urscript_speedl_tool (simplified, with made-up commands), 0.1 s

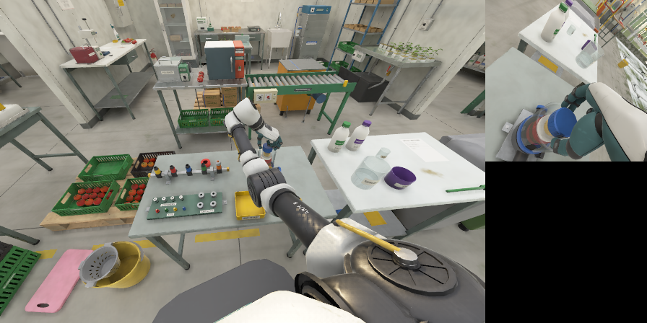R 118 502 577, 0 100 0, 100 0 1, 52, tips 16 13 124, 24 80 126, 7 80 126, -10 41 66, -21 39 59. Base. Head -22 46. Camera 685, 0 72 69, 100 0 0

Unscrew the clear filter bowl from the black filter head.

speedl(in_tool([0.002, -0.003, 0.000, 0.00, 0.00, -0.03]), a=5)
rq_move(128)
set_thumb([-0.010, 0.029, 0.000])
set_index([0.000, -0.024, 0.000])
set_middle([0.000, -0.029, 0.000])
set_ring([0.000, 0.000, 0.000])
set_little([0.000, 0.000, 0.000])
set_base([0.000, 0.000, 0.00])
set_head([0.00, 0.00])
